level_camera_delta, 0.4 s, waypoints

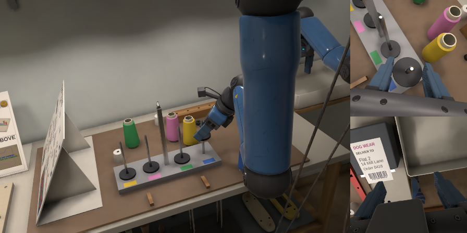R 443 534 1178, 0 100 0, 95 0 30, 94. L 30 572 863, -58 78 23, 37 1 93, 54. Base. Camera 694, -5 51 86, 99 10 0

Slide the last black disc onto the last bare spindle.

R500500500 L500564500500500499514 B500500500
